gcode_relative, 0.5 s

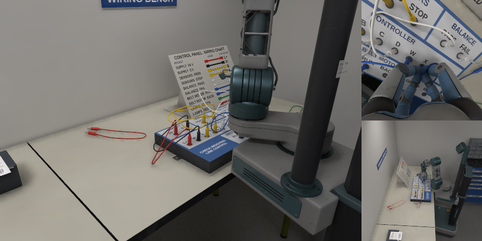R 391 -75 905, 1 0 -100, 3 -100 0, 4, tips 0 -12 158, 12 0 157, 0 11 157, -10 0 156. Base. Camera -371 663 1317, 79 -46 -41, -50 -86 0

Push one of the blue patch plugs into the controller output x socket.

G91 G1 X0.0 Y0.0 Z7.1 A0.0 B0.0 C0.0 S18.5
M100 (thumb) 0.0 -13.9 3.2
M100 (index) 16.5 0.0 3.7
M100 (middle) 0.0 17.3 4.2
M100 (ring) -16.6 0.0 4.6
